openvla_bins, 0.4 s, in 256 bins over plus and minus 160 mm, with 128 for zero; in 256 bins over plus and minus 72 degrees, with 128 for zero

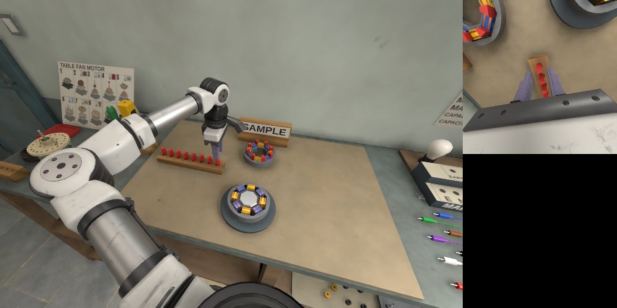R -47 -6 669, 0 73 68, -25 66 -71, 30. Base. Head 14 43. Camera 552, 0 -74 -68

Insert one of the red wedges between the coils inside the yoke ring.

126 129 133 128 128 128 71 128 128 128 128 128
